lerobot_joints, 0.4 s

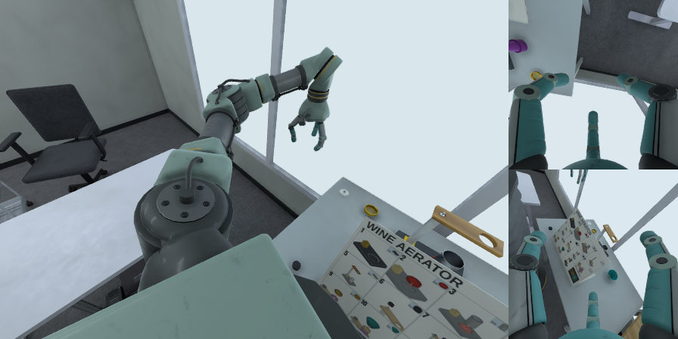R joints 10 63 32 125 -89 97 -138, 361 -294 438, 39 82 -42, 89 -46 -5, 142, tips 0 -82 147, 71 41 147, -71 41 147. L joints 77 65 -63 81 -145 131 113, 492 501 277, 1 -1 -100, -84 55 -1, 81, tips 0 48 146, 42 -24 147, -42 -25 147. Torso joints 448. Base. Head 63 44. Camera 62 74 687, 32 64 -70, 89 -45 0
{"right_j1.pos": 10.3, "right_j2.pos": 62.7, "right_j3.pos": 32.4, "right_j4.pos": 125.2, "right_j5.pos": -88.6, "right_j6.pos": 97.2, "right_j7.pos": -138.4, "right_grip.pos": 100, "right_thumb_x.pos": 0.0, "right_thumb_y.pos": -81.8, "right_thumb_z.pos": 146.7, "right_index_x.pos": 70.7, "right_index_y.pos": 40.8, "right_index_z.pos": 146.7, "right_middle_x.pos": -70.7, "right_middle_y.pos": 40.8, "right_middle_z.pos": 146.7, "left_j1.pos": 77.5, "left_j2.pos": 65.3, "left_j3.pos": -62.6, "left_j4.pos": 81.2, "left_j5.pos": -145.4, "left_j6.pos": 131.0, "left_j7.pos": 112.7, "left_grip.pos": 57, "left_thumb_x.pos": 0.0, "left_thumb_y.pos": 48.4, "left_thumb_z.pos": 146.3, "left_index_x.pos": 42.0, "left_index_y.pos": -24.4, "left_index_z.pos": 146.6, "left_middle_x.pos": -42.3, "left_middle_y.pos": -24.6, "left_middle_z.pos": 146.7, "t1.pos": 447.7, "forward.pos": 0.0, "left.pos": 0.0, "turn_left.pos": 0.0, "pan.pos": 63.2, "tilt.pos": 44.1}

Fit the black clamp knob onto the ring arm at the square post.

{"right_j1.pos": 10.2, "right_j2.pos": 62.7, "right_j3.pos": 32.4, "right_j4.pos": 125.2, "right_j5.pos": -88.6, "right_j6.pos": 97.1, "right_j7.pos": -138.4, "right_grip.pos": 100, "right_thumb_x.pos": 0.0, "right_thumb_y.pos": -81.8, "right_thumb_z.pos": 146.7, "right_index_x.pos": 70.7, "right_index_y.pos": 40.8, "right_index_z.pos": 146.7, "right_middle_x.pos": -70.7, "right_middle_y.pos": 40.8, "right_middle_z.pos": 146.7, "left_j1.pos": 77.5, "left_j2.pos": 65.2, "left_j3.pos": -62.6, "left_j4.pos": 81.2, "left_j5.pos": -145.4, "left_j6.pos": 131.1, "left_j7.pos": 112.7, "left_grip.pos": 58, "left_thumb_x.pos": 0.0, "left_thumb_y.pos": 48.6, "left_thumb_z.pos": 146.3, "left_index_x.pos": 41.8, "left_index_y.pos": -24.2, "left_index_z.pos": 146.6, "left_middle_x.pos": -42.5, "left_middle_y.pos": -24.6, "left_middle_z.pos": 146.7, "t1.pos": 447.7, "forward.pos": 0.0, "left.pos": 1.4, "turn_left.pos": 13.8, "pan.pos": 63.1, "tilt.pos": 44.0}
